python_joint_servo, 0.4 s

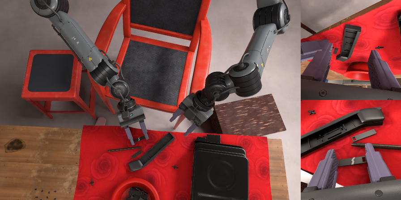R joints 58 32 -87 78 -7 -26 -102, 695 -90 21, 76 34 -55, 41 -91 1, 47. L joints 52 19 -42 74 -68 -36 64, 652 59 94, 41 -40 -82, 71 71 1, 60. Torso joints 306. Base. Camera 815 -46 871, -31 -1 -95, -5 100 1
right.servo_j([1.015, 0.560, -1.514, 1.363, -0.118, -0.452, -1.781])
right.gripper.move(0.047)
left.servo_j([0.910, 0.337, -0.726, 1.298, -1.184, -0.626, 1.115])
left.gripper.move(0.060)
torso.move(0.306)
base.move(0.000, 0.000, 0.000)

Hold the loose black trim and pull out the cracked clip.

right.servo_j([1.015, 0.559, -1.515, 1.360, -0.117, -0.450, -1.783])
right.gripper.move(0.045)
left.servo_j([0.895, 0.371, -0.703, 1.368, -1.238, -0.625, 1.164])
